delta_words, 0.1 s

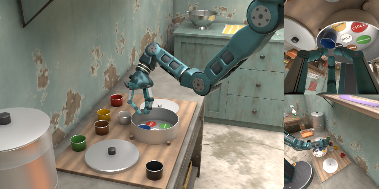R 2 642 1224, 11 88 -46, 98 -2 19, 17, tips 0 -20 152, 15 8 151, -12 7 151. Base. Camera 758, 0 42 91, 100 1 0

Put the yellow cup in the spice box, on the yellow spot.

R left 25 up 4 away 18 tipaway 5 cw 6 tipleft 5 open 5t500500500i502501501m496502501 B500500500
